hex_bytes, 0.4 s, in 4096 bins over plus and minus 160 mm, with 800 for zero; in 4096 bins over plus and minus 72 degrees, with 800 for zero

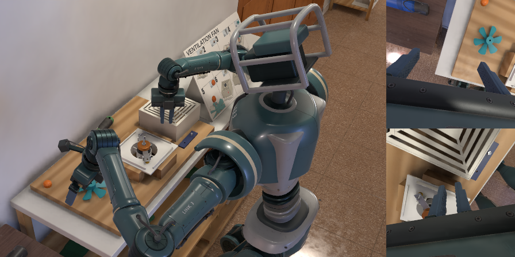R -29 1089 1370, -2 100 1, 99 2 11, 18. L -241 1001 953, -33 93 17, 42 -1 91, 110. Base. Camera 1220, 4 63 77, 100 -6 0

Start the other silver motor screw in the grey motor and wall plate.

8B2BCB9107F17D534CD69800800800800800800000800800800
